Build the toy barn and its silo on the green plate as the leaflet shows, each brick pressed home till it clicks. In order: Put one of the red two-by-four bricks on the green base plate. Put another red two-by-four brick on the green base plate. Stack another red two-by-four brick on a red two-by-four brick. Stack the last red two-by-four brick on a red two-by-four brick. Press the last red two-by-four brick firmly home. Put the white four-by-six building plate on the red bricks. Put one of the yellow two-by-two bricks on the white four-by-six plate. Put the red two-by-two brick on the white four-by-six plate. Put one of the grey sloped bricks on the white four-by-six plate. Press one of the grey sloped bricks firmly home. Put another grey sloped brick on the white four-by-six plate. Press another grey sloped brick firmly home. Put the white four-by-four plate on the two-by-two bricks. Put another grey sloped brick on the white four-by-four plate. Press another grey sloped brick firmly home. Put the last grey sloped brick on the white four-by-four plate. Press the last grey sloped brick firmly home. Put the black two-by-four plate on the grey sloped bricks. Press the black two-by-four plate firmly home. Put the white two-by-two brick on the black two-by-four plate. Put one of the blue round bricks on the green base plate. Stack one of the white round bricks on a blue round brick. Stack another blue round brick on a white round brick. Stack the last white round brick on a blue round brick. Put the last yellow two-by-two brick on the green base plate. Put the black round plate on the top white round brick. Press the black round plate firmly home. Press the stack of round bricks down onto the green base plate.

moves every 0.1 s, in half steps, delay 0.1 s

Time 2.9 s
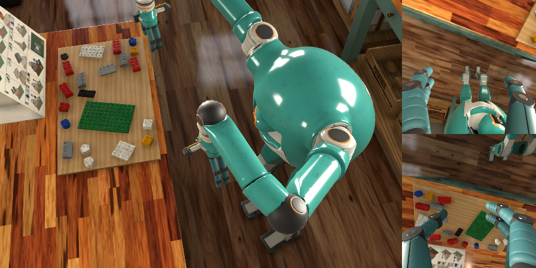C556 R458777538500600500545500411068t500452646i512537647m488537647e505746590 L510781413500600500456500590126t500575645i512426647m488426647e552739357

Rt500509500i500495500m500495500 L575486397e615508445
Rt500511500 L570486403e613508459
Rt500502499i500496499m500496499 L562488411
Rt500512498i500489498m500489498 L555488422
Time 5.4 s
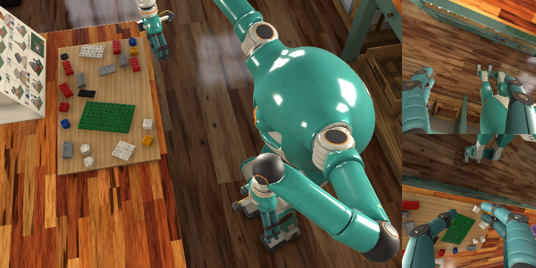C556 R466780524514594470547467418044t500469646i512530647m488530647e508747592 L539775373500600499456501590126t500575645i512426647m488426647e601744341

R526490444459504481500
R524482442456508480500
R522474443454512479500
R514466445450516476500
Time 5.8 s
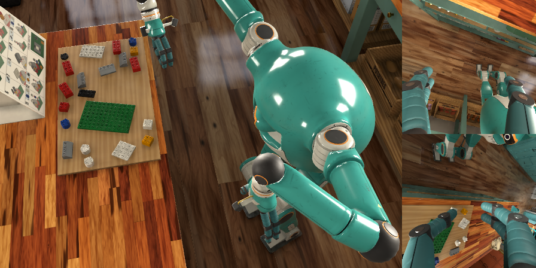C556 R472777511525578443536438431044t500469646i512530647m488530647e510748594 L539775373500600499456501590126t500575645i512426647m488426647e601744341

R507458448450520474500
R496450455449526472500
R484446461449530470500
R468444472448536468500
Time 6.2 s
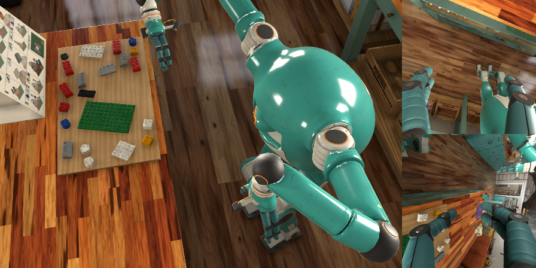C556 R472767499525547415511412455044t500469646i512530647m488530647e514750597 L539775373500600499456501590126t500575645i512426647m488426647e601744341

R455446485449542464500
R441452498452546460500
R424462513455550457500
R408474529459556456500e525508513
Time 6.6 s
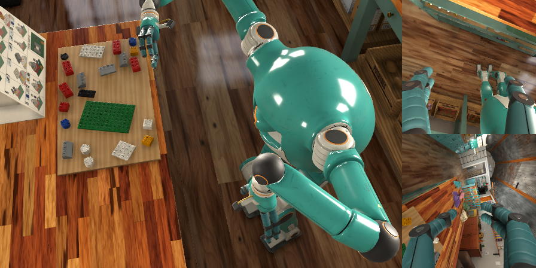C556 R463756496507513401481403486044t500469646i512530647m488530647e518753600 L539775373500600499456501590126t500575645i512426647m488426647e601744341

R396490543464562457500e524506511
R390506551474564464500e518508509
R395514554488562476500e508510506
R401516552502560487500e501506502
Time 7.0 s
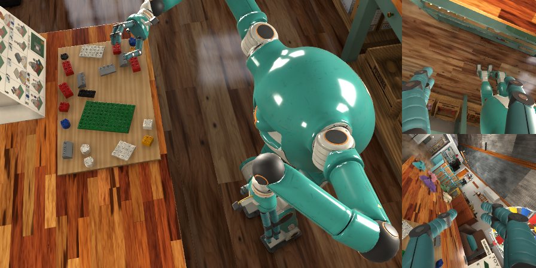C556 R438753505459492409454416528044t500469646i512530647m488530647e522754602 L539775373500600499456501590126t500575645i512426647m488426647e601744341

R413520550512558492500e495502497
R425524549522552495500
R436530551529548493500
R446532557532546490500e491500497
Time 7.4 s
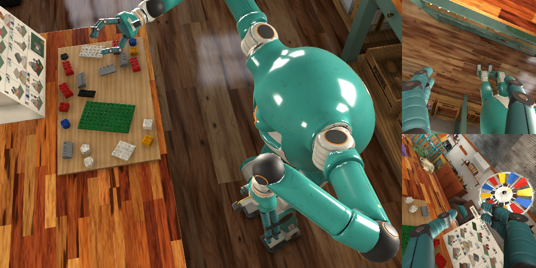C556 R421758515430502429461415536044t500469646i512530647m488530647e522755602 L539775373500600499456501590126t500575645i512426647m488426647e601744341

R459538563535542485500e490498495
R470540570538538480500e493504498
R479542580538534475500e495500497
R491540585539530471500e497498499
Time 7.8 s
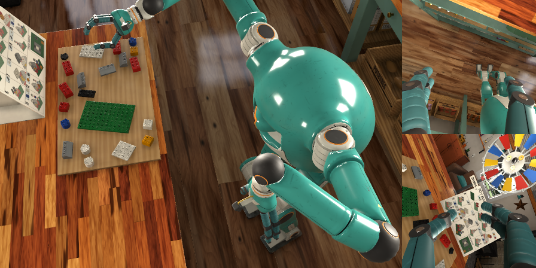C556 R410767532412528460461411524044t500469646i512530647m488530647e520755602 L539775373500600499456501590126t500575645i512426647m488426647e601744341

R505540589537524465500e497498499
R518536584534518462500
R533536578533510458500
R544534566530502455500e500502500
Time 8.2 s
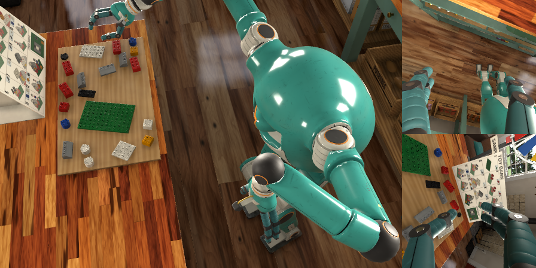C556 R412776551419557485442419508044t500469646i512530647m488530647e520755602 L539775373500600499456501590126t500575645i512426647m488426647e601744341

R553530557526496454500
R561524548522490456500
R565520547520486456500
R564516549518482457500
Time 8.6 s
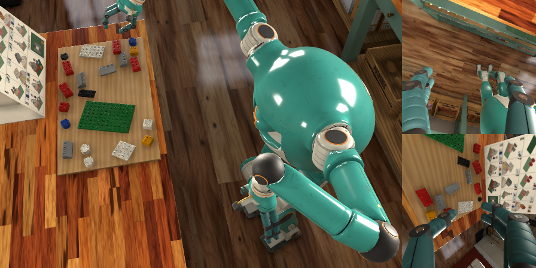C556 R424783563442581495419442491044t500469646i512530647m488530647e521755602 L539775373500600499456501590126t500575645i512426647m488426647e601744341

R562512556517480459500
R559508561513480462500
R554506565511480467500
R549504562510482472500
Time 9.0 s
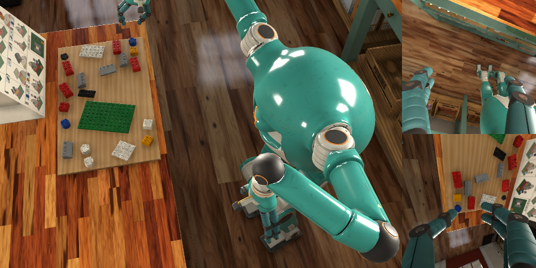C556 R436786573465594498409466475044t500469646i512530647m488530647e523755602 L539775373500600499456501590126t500575645i512426647m488426647e601744341

R544504562509484474500
R541502556505486475500
R537502551504488478500
R535500544503490482500
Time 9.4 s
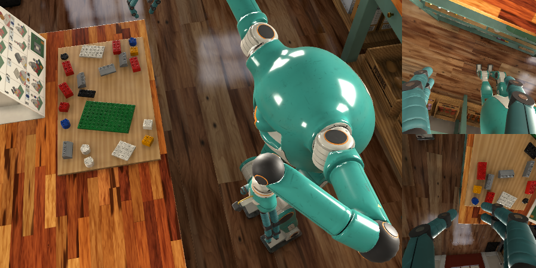C556 R448787588486599500409487461044t500469646i512530647m488530647e525755603 L539775373500600499456501590126t500575645i512426647m488426647e601744341

R530500537502490485500
R526498530500492487500
R522500523501494489500
R518500517500494492500
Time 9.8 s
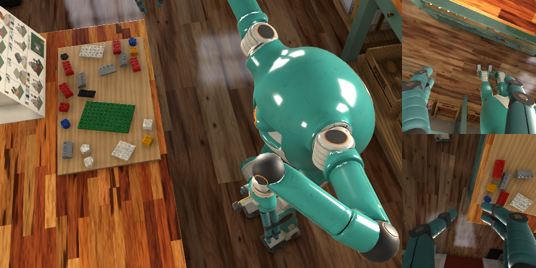C556 R454786595497600500411497455044t500469646i512530647m488530647e526755604 L539775373500600499456501590126t500575645i512426647m488426647e601744341

R512500511
R506498506499498498500
hold
hold
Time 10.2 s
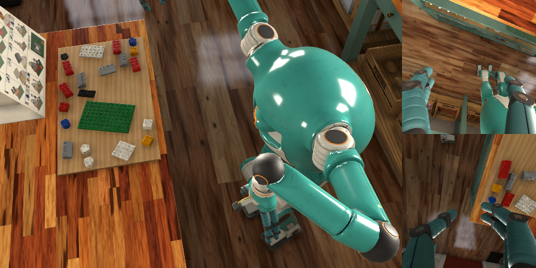C556 R457786598500600500412499453044t500469646i512530647m488530647e527755604 L539775373500600499456501590126t500575645i512426647m488426647e601744341

hold
B499499503
B498495510
B496490521
B494484531
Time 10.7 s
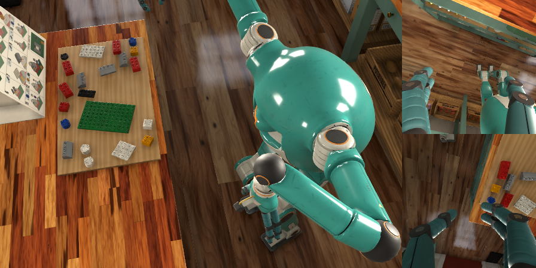C556 R455786596500600500413500452044t500469646i512530647m488530647e525755604 L540775373500600499455500589126t500575645i512426647m488426647e603744342

B492479541
B491475549
B490471557
B489468564
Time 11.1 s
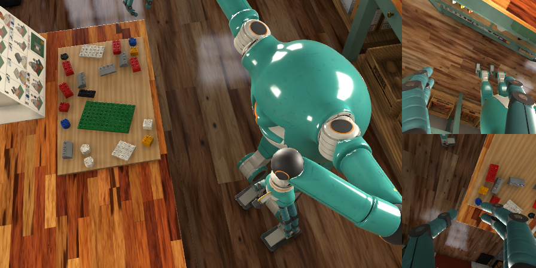C556 R442786589500600500419500442044t500469646i512530647m488530647e510755604 L552775377500600499445500583126t500575645i512426647m488426647e618744354

R499502503 B488465569
B487463573
B487462575
B487462577
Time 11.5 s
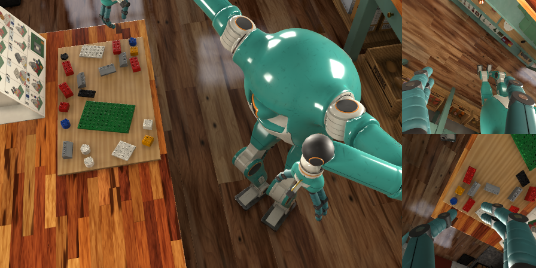C556 R420786573500600500432500427044t500469646i512530647m488530647e484755601 L571775387500600499429500571126t500575645i512426647m488426647e640744377

B487462577
B487463574
B488464571
B489467565
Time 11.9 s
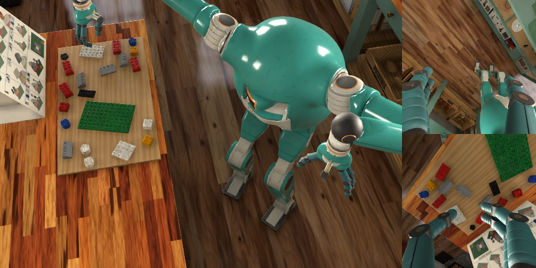C556 R401786549500600500450500413044t500469646i512530647m488530647e457755591 L590775402500600499415500553126t500575645i512426647m488426647e659744408

B490470560
B491474552
B492479544
B493483534
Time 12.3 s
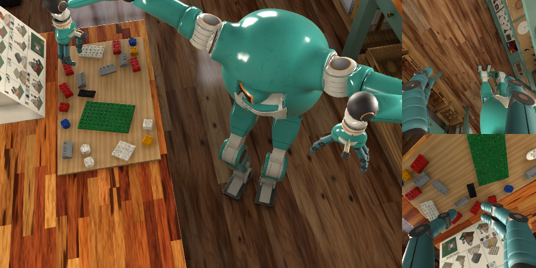C556 R389786528500600500467500406044t500469646i512530647m488530647e437755579 L601775417500600499407501537126t500575645i512426647m488426647e669744436

B495488524
B497493514
hold
hold
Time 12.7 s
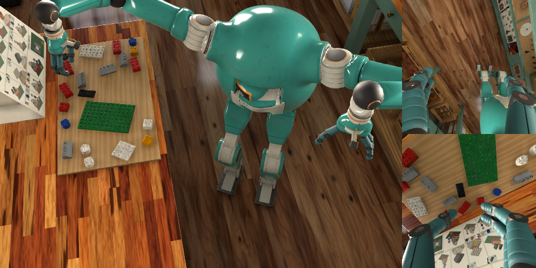C556 R385787518500600500474500403044t500469646i512530647m488530647e429755573 L606775424500600499404501529126t500575645i512426647m488426647e671744448

hold
hold
hold
R500504500e494518495 L500504500e498510494
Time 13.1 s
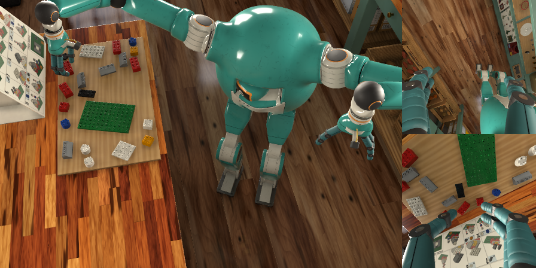C556 R385786517500600500474500403044t500469646i512530647m488530647e429755573 L606775424500600499404501529126t500575645i512426647m488426647e671744448

R499516498502500499500e488552487 L499518498e493542477
R499530498e490560487 L499530498502500499500e488574462
R499534498e496548493 L500534500e488574468
R501522502e500528500 L503522501e493544485
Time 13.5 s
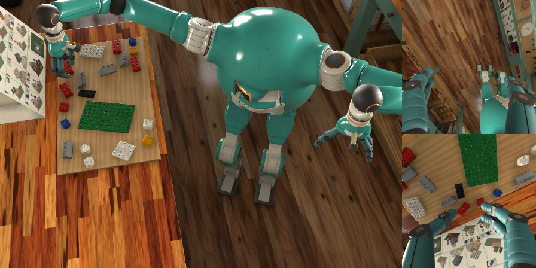C556 R385790517500600500474500403044t500469646i512530647m488530647e427763571 L606779424501600500404500529126t500575645i512426647m488426647e670752444

R501506502498500501500 L501504502498500501500
R501500502
L500500500
hold
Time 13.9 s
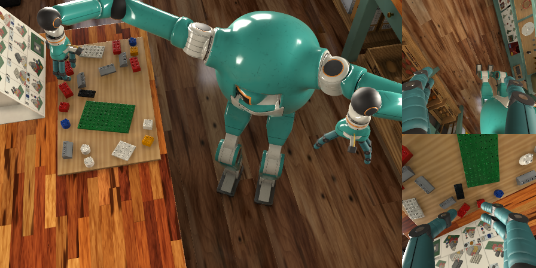C556 R385792518500600500474499403044t500469646i512530647m488530647e427767571 L606781424500600499404500529126t500575645i512426647m488426647e669758442

hold
hold
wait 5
R493506504500508500500e504492505
R483512512500520500500e507486508
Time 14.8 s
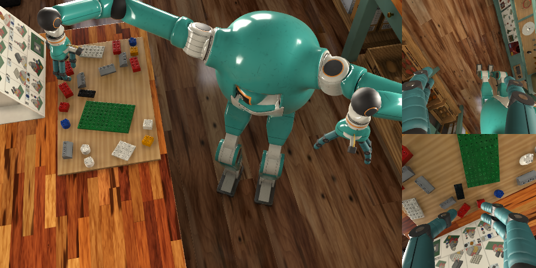C556 R385793518500600500474500403044t500469646i512530647m488530647e427767571 L606781424500600500404500529126t500575645i512426647m488426647e670758442

R468524525498540501500e509492514
R456536535496556501500e507502515
R450546541499564503500
R448552541499566503500
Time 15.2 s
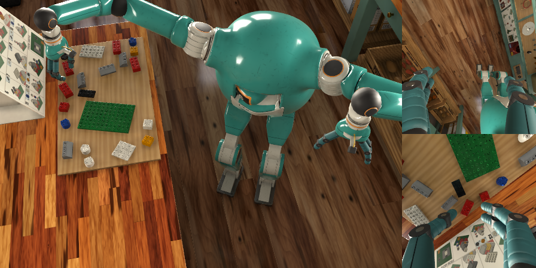C556 R380796521500600499455499411044t500469646i512530647m488530647e428765574 L606781424500600500404500529126t500575645i512426647m488426647e670758442

R456550533499556503500
R468546525499540503500
R483536514499522503500
R495526504
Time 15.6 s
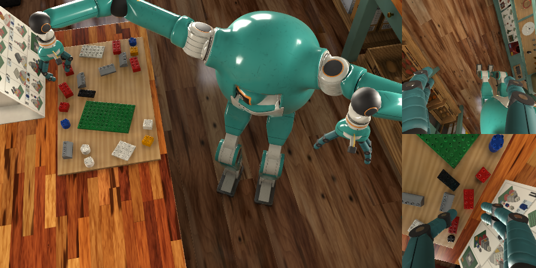C556 R370808529498600498419497441044t500469646i512530647m488530647e429767575 L606781424500600500404500529126t500575645i512426647m488426647e670758442

R500514500
R500506500
hold
hold
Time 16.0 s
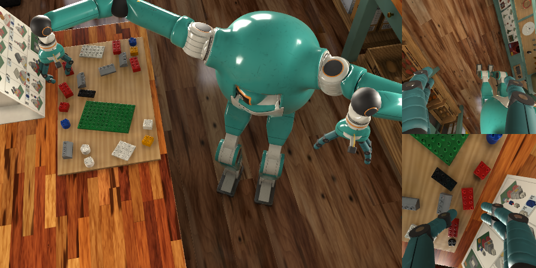C556 R369812530497600498418496443044t500469646i512530647m488530647e429769576 L606781424500600500404500529126t500575645i512426647m488426647e670758442

hold
R502510499
R502524499
R502544499e502504506
R501558497
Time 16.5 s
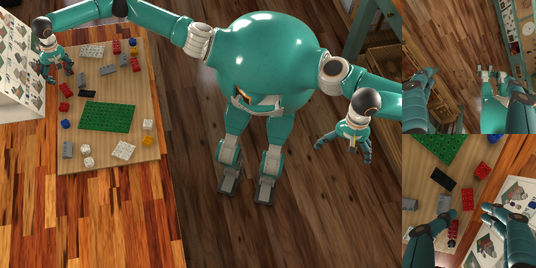C556 R369814530497600498418496443044t500469646i512530647m488530647e429769576 L606781424500600500404500529126t500575645i512426647m488426647e670758442

R502560499
R501552497500500500500
R502538499
R502522499
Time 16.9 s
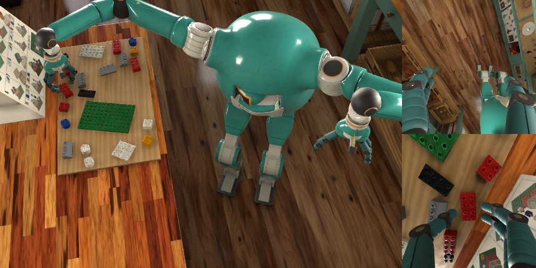C556 R369826529497600498418497443044t500469646i512530647m488530647e430772577 L606781424500600500404500529126t500575645i512426647m488426647e669758442

R500512500
R500508500
hold
R500502500
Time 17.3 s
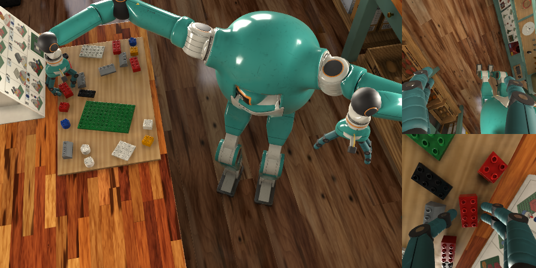C556 R369830529497600498418497443044t500469646i512530647m488530647e430773578 L606781424500600500404500529126t500575645i512426647m488426647e670758442

Rt500505500i500496500m500496500
Rt500511500i500489500m500489500
Rt500508498i500495499m500495499
Rt500503500i500498500m500498500
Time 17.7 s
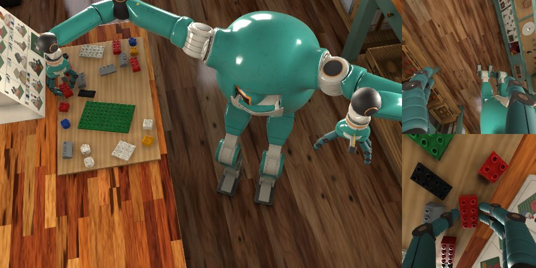C556 R369830529497600498418497443031t500476646i512524647m488524647e430773578 L606781424500600500404500529126t500575645i512426647m488426647e669758442

Rt500504499i500498499m500498499
Rt500514496i500488497m500488497
Rt500524490i500481494m500481494
Rt500528487i500478492m500478492
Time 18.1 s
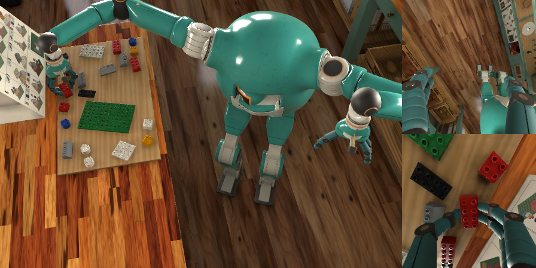C556 R369830529497600498418497443027t500479645i512522646m488522646e430773578 L606781424500600500404500529126t500575645i512426647m488426647e669758442

Rt500527487
Rm500478492
Ri500478492
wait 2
R500494500
R500488500
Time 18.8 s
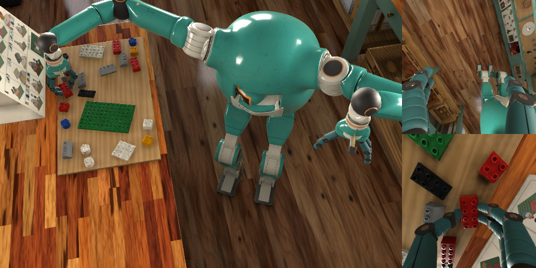C556 R369830529497600498418497443025t500480645i512522646m488522646e430773578 L606781424500600500404500529126t500575645i512426647m488426647e670758442

R500478500
R500470500
R504462499
R513460494502504499500
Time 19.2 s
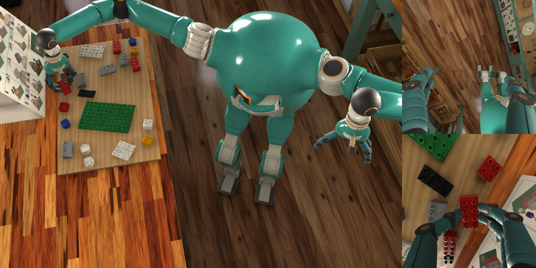C556 R369825529497600498418496443025t500480645i512522646m488522646e430772577 L606781424500600500404500529126t500575645i512426647m488426647e669758442

R537462478500514500500
R563468461500524500500e509492514
R589476449500532500500e512492519
R605482440499536498500e508492512
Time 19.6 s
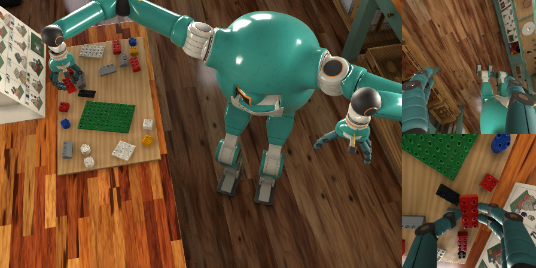C556 R379817524496600499411496454025t500480645i512522646m488522646e431770579 L606781424500600500404500529126t500575645i512426647m488426647e669758442

R610488436499538498500
R610492436501540497500
R612498436499540498500
R610504436499540498500
